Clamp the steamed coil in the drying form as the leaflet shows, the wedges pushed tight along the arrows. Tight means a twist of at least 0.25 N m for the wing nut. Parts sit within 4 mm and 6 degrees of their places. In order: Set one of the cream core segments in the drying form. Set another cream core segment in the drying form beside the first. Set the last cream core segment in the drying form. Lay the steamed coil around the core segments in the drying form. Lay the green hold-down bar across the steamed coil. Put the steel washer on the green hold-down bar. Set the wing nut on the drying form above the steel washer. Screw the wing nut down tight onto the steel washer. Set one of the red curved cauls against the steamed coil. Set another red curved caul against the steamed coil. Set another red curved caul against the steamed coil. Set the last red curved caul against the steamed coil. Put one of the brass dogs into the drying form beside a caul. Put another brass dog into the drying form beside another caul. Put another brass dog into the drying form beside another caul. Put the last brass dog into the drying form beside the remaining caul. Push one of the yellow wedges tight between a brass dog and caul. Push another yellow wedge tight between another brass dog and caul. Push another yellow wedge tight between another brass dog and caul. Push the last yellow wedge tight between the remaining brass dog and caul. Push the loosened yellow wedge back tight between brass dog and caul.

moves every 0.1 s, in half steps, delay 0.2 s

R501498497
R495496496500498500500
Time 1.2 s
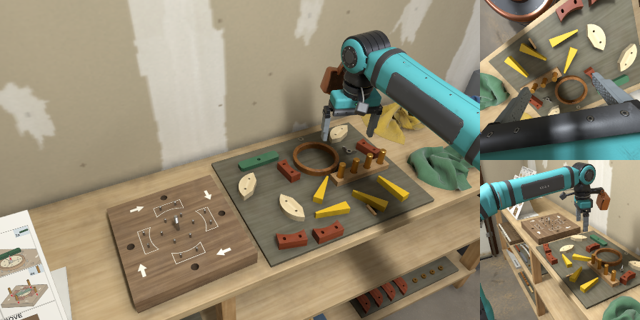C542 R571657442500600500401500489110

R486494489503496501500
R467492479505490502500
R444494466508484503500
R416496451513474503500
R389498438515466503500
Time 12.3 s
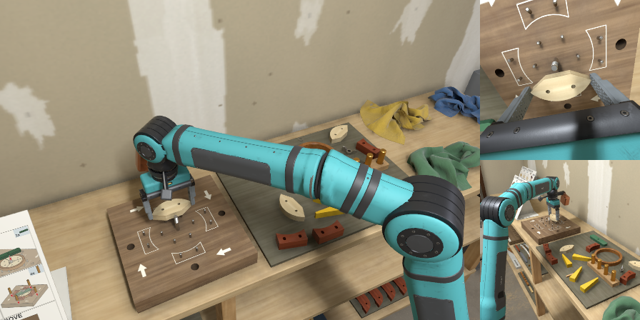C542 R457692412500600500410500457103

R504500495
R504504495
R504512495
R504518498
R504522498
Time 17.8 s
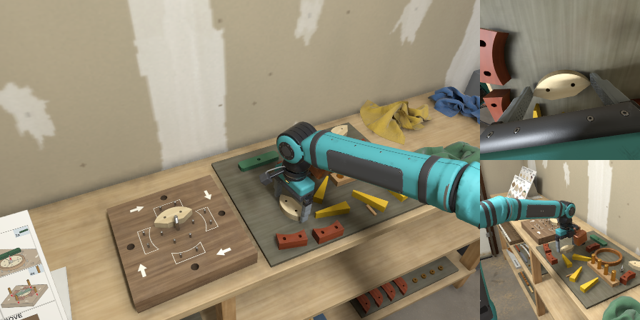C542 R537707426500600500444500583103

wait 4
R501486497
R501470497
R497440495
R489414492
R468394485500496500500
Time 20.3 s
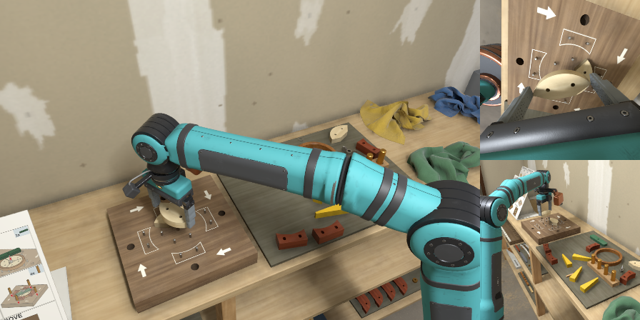C542 R461681399501600500419501559103

R498542496
R501522497
hold
hold
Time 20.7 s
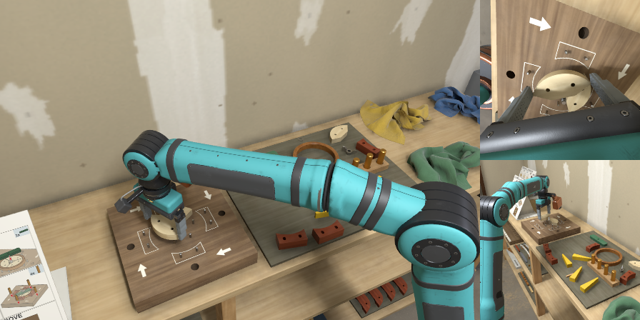C542 R455691396500600500418500557103

hold
R504502498
R505506497
R505514497
R504518498
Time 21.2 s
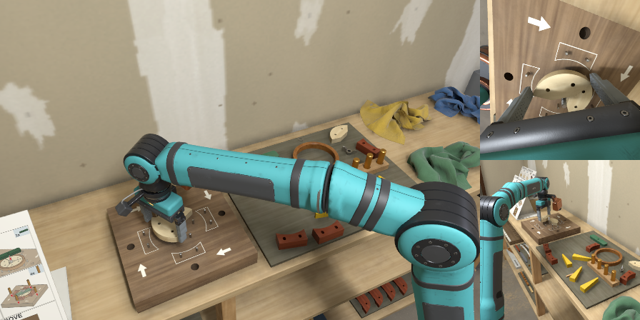C542 R455692396500600500418500557103

R504522498
R502522499
R502518499
R502514499
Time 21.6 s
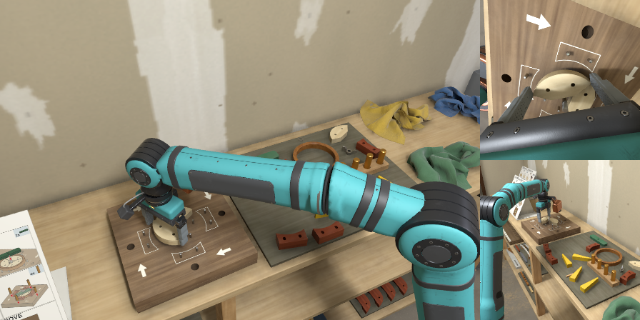C542 R455696396500600500418500557103

hold
hold
R504504498
hold
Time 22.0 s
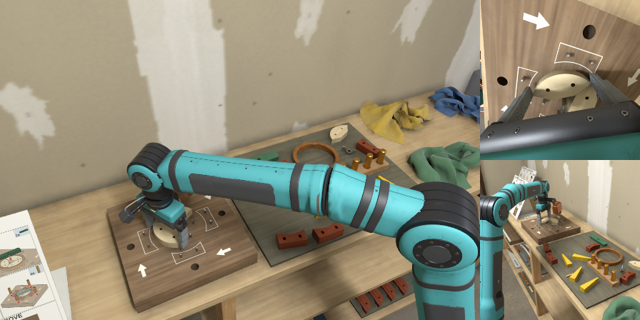C542 R455698396499600501418499557103

hold
hold
R504502498
R504500498
hold
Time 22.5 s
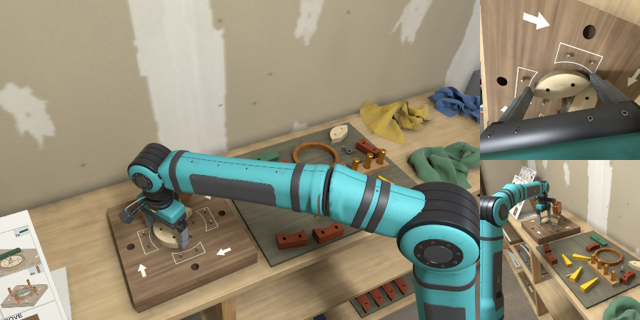C542 R455698396499600501417498556103

hold
R504500498499502498510
hold
hold
R502496499
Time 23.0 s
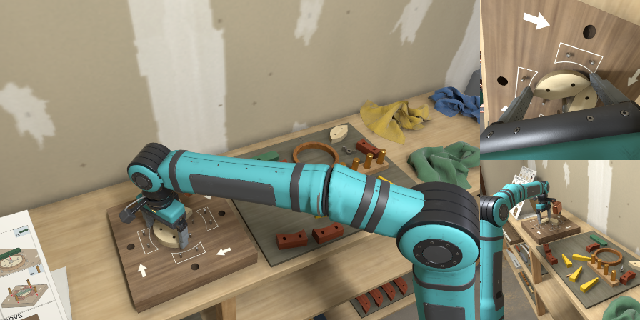C542 R455698396499600501418499557110

R502490499
R502480499
R504460498
R504438500500498500500
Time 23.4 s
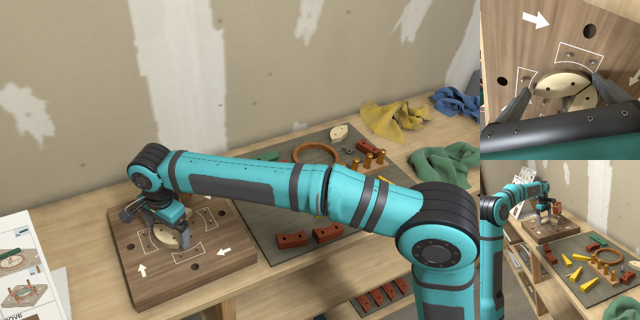C542 R455698396500600500418500557110

R513426507500494500500
R525432518500484500500
R546450537500470500460
R570472556500454500460
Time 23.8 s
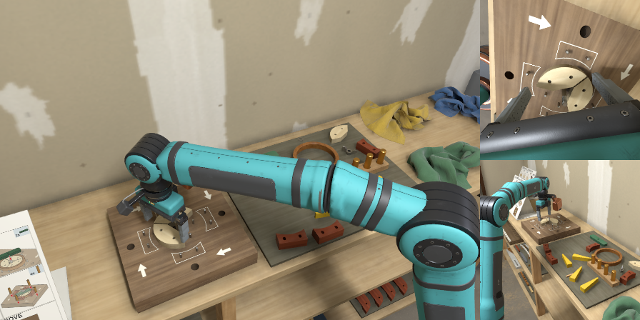C542 R456690397500600500417500556110

R591488577500440500460
R613494593500426500470
R626496604500418500500
R634496611500412500500
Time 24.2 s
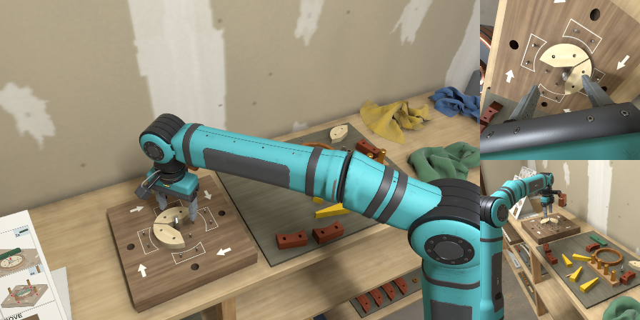C542 R465685405500600500407500536068

R635496613500412500500
R635496613502412499500
R634498611502412499500
R634498611502410499500
